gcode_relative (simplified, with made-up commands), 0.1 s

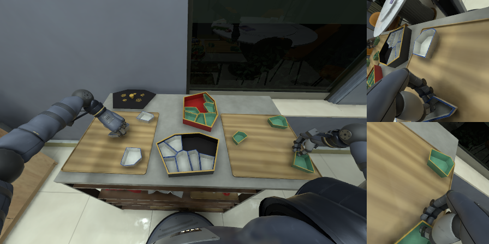R 266 -604 829, -21 10 -97, 87 -43 -23, 6, tips 15 36 124, 24 58 125, 6 56 126, -10 40 66, -22 39 60. L 596 180 829, 22 -9 -97, 74 66 11, 0, tips 15 -39 124, 24 -54 125, 7 -54 125, -10 -43 56, -22 -41 51. Base. Head -16 49. Camera 125 -21 1371, 63 -18 -75, -27 -96 0

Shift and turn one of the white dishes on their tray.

T1 G91 G1 X0.0 Y0.0 Z0.0 A0.0 B0.0 C0.0 S0.3
T1 M100 (index) 0.0 -1.2 0.0
T1 M100 (middle) 0.0 -1.4 0.0
T2 G91 G1 X0.0 Y0.0 Z0.0 A0.0 B0.0 C0.0 S5.8
T2 M100 (thumb) 0.0 1.8 0.1
T2 M100 (index) 0.1 -2.6 0.1
T2 M100 (middle) 0.3 -1.5 0.0
